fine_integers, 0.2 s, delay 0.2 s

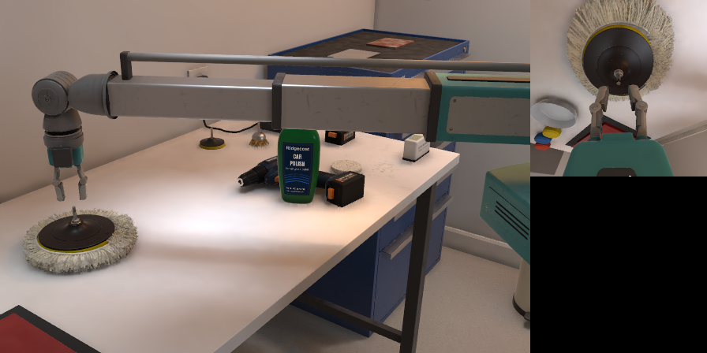R 305 938 913, 0 0 -100, 0 -100 0, 28. Camera -761 726 1388, 91 -13 -39, -14 -99 0
30471,93787,91317,31376,17,-27,2798

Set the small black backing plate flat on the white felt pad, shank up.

31225,93472,91278,31369,13,-30,3600
